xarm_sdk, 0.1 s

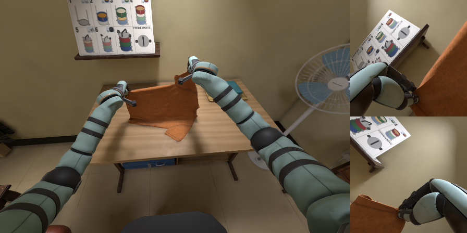R 703 -132 1108, 62 0 -78, 78 0 62, 0, tips 14 32 105, 18 41 105, 4 40 106. L 704 187 1003, 59 0 -81, -81 0 -59, 0, tips 12 -32 104, 19 -43 106, 2 -42 106. Base. Head -5 42. Camera 120 -7 1415, 68 -7 -73, -9 -100 1
right.set_servo_cartesian([703.3, -131.6, 1108.4, 141.6, -0.2, 90.0])
right.set_gripper_position(0)
right.move_thumb(13.6, 32.5, 104.8)
right.move_index(18.3, 40.6, 104.9)
right.move_middle(3.8, 39.6, 106.2)
left.set_servo_cartesian([703.7, 187.3, 1003.4, -143.8, 0.2, -90.2])
left.set_gripper_position(0)
left.move_thumb(12.3, -31.6, 104.5)
left.move_index(19.0, -43.0, 105.7)
left.move_middle(2.3, -41.6, 105.6)
base.move(0.0, 0.0, 0.0)
head.move(-5.1, 42.0)

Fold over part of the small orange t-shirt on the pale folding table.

right.set_servo_cartesian([722.1, -132.2, 1087.6, 142.0, 0.0, 90.0])
right.move_thumb(13.8, 45.1, 100.3)
right.move_index(17.3, 34.6, 102.5)
right.move_middle(4.1, 34.2, 103.5)
left.set_servo_cartesian([721.6, 187.0, 983.2, -143.7, 0.1, -90.2])
left.move_thumb(15.3, -52.7, 95.6)
left.move_index(15.8, -27.0, 98.3)
left.move_middle(3.9, -33.9, 101.3)
base.move(-0.2, 0.0, 0.0)
